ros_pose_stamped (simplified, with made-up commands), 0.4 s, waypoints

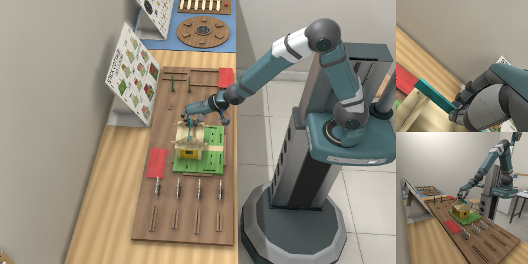R 9 -559 180, -5 -24 -97, -9 -97 24, 0, tips 16 40 124, 22 53 125, 5 55 124. Base. Camera 962 -489 1258, -65 -3 -76, -5 100 1
pose: {position: {x: 0.0092, y: -0.5592, z: 0.1802}, orientation: {x: 0.991, y: -0.047, z: -0.018, w: 0.122}}
gripper: {position: 0.0000}
thumb: {thumb_x: 0.0160, thumb_y: 0.0396, thumb_z: 0.1238}
index: {index_x: 0.0218, index_y: 0.0534, index_z: 0.1253}
middle: {middle_x: 0.0049, middle_y: 0.0553, middle_z: 0.1243}
base: {forward: 0.0000, left: 0.0000, turn_left: 0.000}

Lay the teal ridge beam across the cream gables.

pose: {position: {x: 0.0090, y: -0.5595, z: 0.1770}, orientation: {x: 0.997, y: -0.047, z: -0.013, w: 0.066}}
gripper: {position: 0.0001}
thumb: {thumb_x: 0.0183, thumb_y: 0.0487, thumb_z: 0.1207}
index: {index_x: 0.0201, index_y: 0.0452, index_z: 0.1217}
middle: {middle_x: 0.0049, middle_y: 0.0518, middle_z: 0.1226}
base: {forward: 0.0001, left: 0.0000, turn_left: 0.000}
